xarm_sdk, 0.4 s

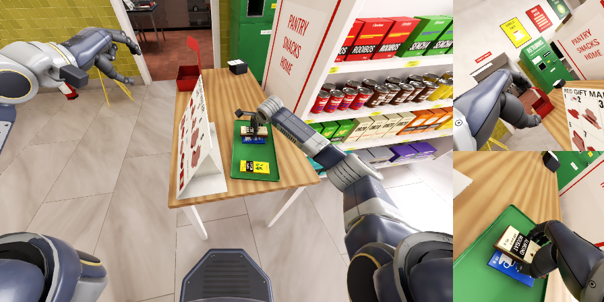R 661 -135 841, 1 -1 -100, 100 -2 1, 52, tips 15 15 124, 21 83 125, 4 82 125, -13 81 121, -28 79 109. L 549 255 1183, 67 -24 -71, -66 24 -71, 62, tips 15 -8 124, 24 -85 125, 6 -85 125, -10 -41 66, -21 -39 60. Base. Head 0 50. Camera 111 1 1347, 64 0 -77, 0 -100 0
right.set_servo_cartesian([661.0, -134.9, 841.2, 179.6, 0.3, 88.9])
right.set_gripper_position(463)
right.move_thumb(15.3, 15.3, 124.5)
right.move_index(20.9, 82.8, 125.4)
right.move_middle(3.7, 82.4, 125.2)
right.move_ring(-12.6, 81.4, 121.3)
right.move_little(-27.8, 79.4, 109.4)
left.set_servo_cartesian([548.6, 254.9, 1183.0, -134.9, 0.0, -109.9])
left.set_gripper_position(548)
left.move_thumb(15.0, -8.2, 124.5)
left.move_index(23.5, -85.1, 125.3)
left.move_middle(6.1, -85.3, 125.4)
left.move_ring(-9.7, -40.7, 66.3)
left.move_little(-21.3, -39.3, 59.7)
base.move(0.0, 0.0, 0.0)
head.move(-0.1, 49.9)

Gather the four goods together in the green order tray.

right.set_servo_cartesian([633.3, -133.0, 840.7, 179.9, 0.0, 90.4])
right.set_gripper_position(332)
right.move_thumb(15.3, 41.3, 118.5)
right.move_index(21.0, 68.8, 124.4)
right.move_middle(3.9, 74.2, 123.5)
right.move_ring(-12.3, 76.8, 120.7)
right.move_little(-27.7, 79.3, 109.4)
left.set_servo_cartesian([548.5, 255.1, 1183.1, -134.9, 0.1, -109.9])
left.set_gripper_position(550)
left.move_thumb(14.6, -8.2, 124.3)
left.move_index(23.5, -85.2, 125.3)
left.move_middle(6.0, -85.4, 125.5)
left.move_ring(-9.8, -40.7, 66.4)
left.move_little(-21.1, -39.3, 59.8)
head.move(-0.2, 49.9)
